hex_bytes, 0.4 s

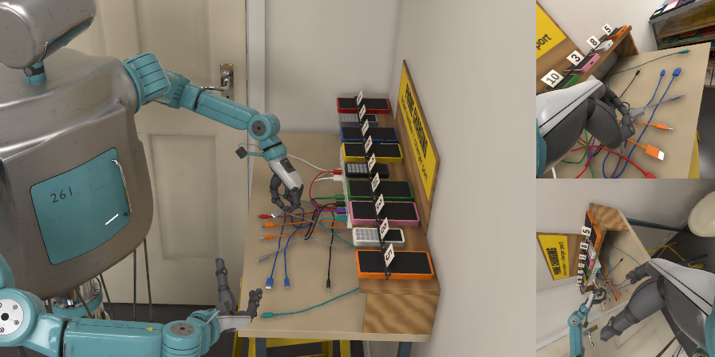R -53 871 932, 8 -21 98, 58 80 12, 96, tips 15 -12 123, 21 106 124, 4 106 125. L 45 998 1328, -11 98 -16, -79 1 61, 0, tips 17 -39 106, 19 -53 109, 7 -45 63. Base. Camera 1072, 0 56 83, 100 0 0

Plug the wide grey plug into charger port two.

8008008008008008000008008008008008008008008008009E074795E6CC7C4DEFFFB800800800800800800800800800800800800
